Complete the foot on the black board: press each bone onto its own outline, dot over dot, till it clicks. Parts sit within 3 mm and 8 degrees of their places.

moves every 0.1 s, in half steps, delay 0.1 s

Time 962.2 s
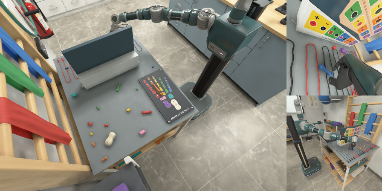C561 R433708485480598505477500403011t515528624i515565625m506543574r490540566l478539560e525646502

R514520483501500499500
R513522487
R509522494
R504516499
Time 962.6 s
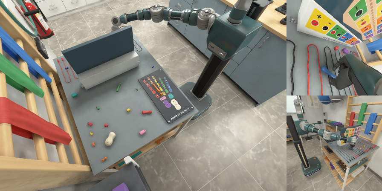C561 R435712483480598505477501403011t515528624i515565625m506543574r490540566l478539560e526645503

R506508500t500502500i500498500
R507504499t500505500i500496500
hold
R506502497t501505500i501496500
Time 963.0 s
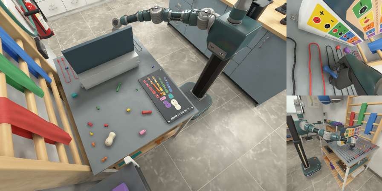C561 R435715483480598505477501403010t514529624i515564625m506543574r490540566l478539560e526647502

Rt501504500i501495500
Rt500504500
Rt500504500i500495500
Rt500504500i501494500
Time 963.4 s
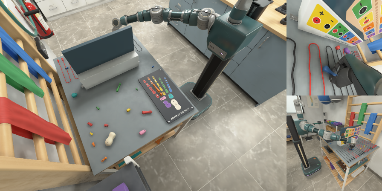C561 R435715483480598505477500403003t515534624i516561626m506543574r490540566l478539560e526647502

Rt500501500i500498500
R506500503t501505498i501494497m500500499r500500499l501500499
R507482501t501508497i502490496m500500497r500500497l501500497
R508456500
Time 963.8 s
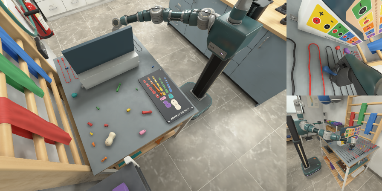C561 R435714483480598505477500403001t515536625i516559626m506543574r490540566l479539560e526647502

R517424494500502500500i501493498m500500497r500500497l501500497
R526406492500506500500t500505499i500496499m500500497r500500497l500500498
R531390489499508499500t500504499m500500497l500500498
R533380487499510499500m500500497r499501498l500501499
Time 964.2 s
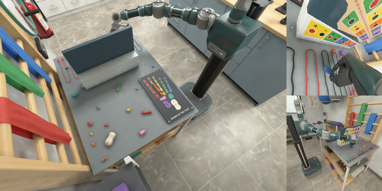C561 R437701483480598506475501403000t515536624i516559625m507544570r491540562l479539556e530640511

R534376486500512497500l500501499
R537374483500512497500
R540376480500512497500
R541378479499514499500
